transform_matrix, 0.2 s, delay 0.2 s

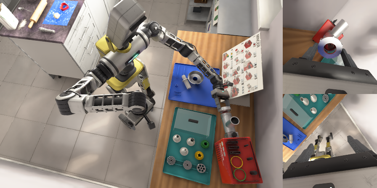R 404 -230 1259, 0 0 -100, 0 -100 0, 110. L 662 212 960, 72 -69 3, -61 -61 51, 75. Base. Camera 627 -367 2076, -35 25 -90, 73 68 -9
right matrix: 1.000 0.000 0.000 0.404 0.000 -1.000 0.001 -0.230 0.000 -0.001 -1.000 1.259; gripper: 0.110
left matrix: 0.329 -0.610 0.721 0.662 0.386 -0.610 -0.692 0.212 0.862 0.506 0.034 0.960; gripper: 0.075
base: 0.000 0.000 0.000

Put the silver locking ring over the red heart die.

right matrix: 1.000 0.000 0.000 0.404 0.000 -1.000 0.001 -0.230 0.000 -0.001 -1.000 1.260
left matrix: 0.333 -0.613 0.717 0.669 0.386 -0.605 -0.696 0.204 0.860 0.509 0.035 0.960; gripper: 0.065
